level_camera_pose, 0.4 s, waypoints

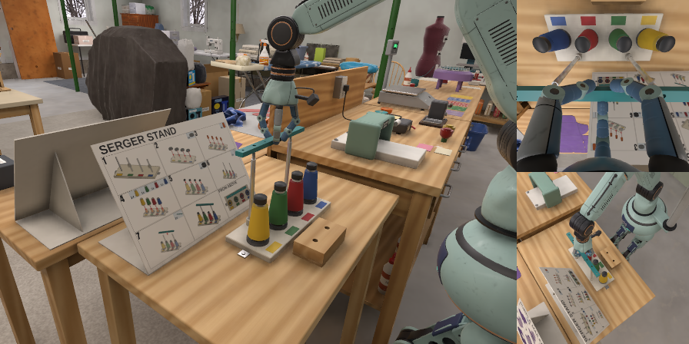R 61 259 814, -1 100 2, -91 -1 -41, 28, tips 0 -21 146, 18 10 145, -21 12 146. Camera 505, 2 41 91, 100 -5 0
R515565454499600502409499459028t500500500i500500500m500500500

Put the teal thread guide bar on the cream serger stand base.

R515567454499600503409500459013t500502499i497501499m506497498
